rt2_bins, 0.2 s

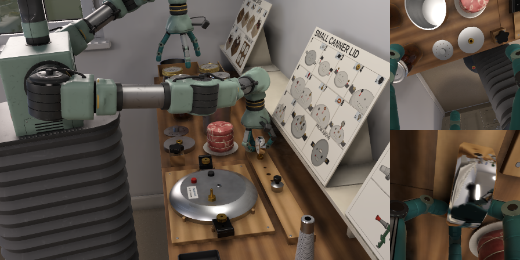R 641 -58 19, 3 0 -100, -87 50 -3, 22, tips 0 -19 133, 16 9 133, -17 10 133. L 459 162 299, 0 0 -100, 0 -100 0, 142, tips 0 82 147, 71 -41 147, -71 -41 147. Base. Camera 129 -1177 673, 24 87 -43, 96 -29 -5

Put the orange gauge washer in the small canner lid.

0 128 128 128 128 128 128 243 128 129 127 126 127 127 130 126 127 128 128 128 128 128 128 0 128 128 128 128 128 128 128 128 128 128 128 128
